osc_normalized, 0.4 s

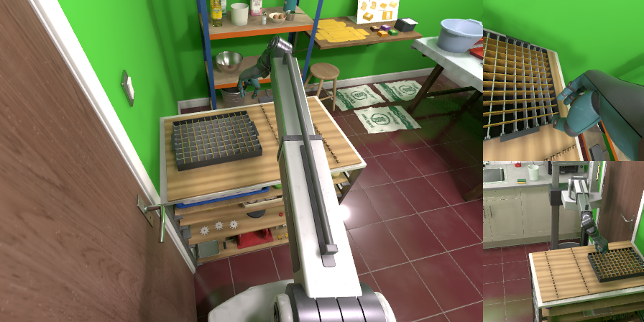R 854 -13 1097, -2 -2 -100, 57 82 -3, 30, tips 15 25 122, 24 70 123, 6 70 123, -8 31 78, -18 32 70. Base. Head -10 50. Camera 30 158 1673, 63 -11 -77, -17 -99 0

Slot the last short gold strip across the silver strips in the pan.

[0.005, -0.012, 0.023, 0.000, 0.000, 0.000, 0.36, 0.000, 0.000, 0.000, 0.000, 0.000, 0.000, 0.000, 0.000, 0.000, 0.000, 0.000, 0.000, 0.000, 0.000, 0.000, 0.000, 0.000, 0.000, 0.000, 0.000]
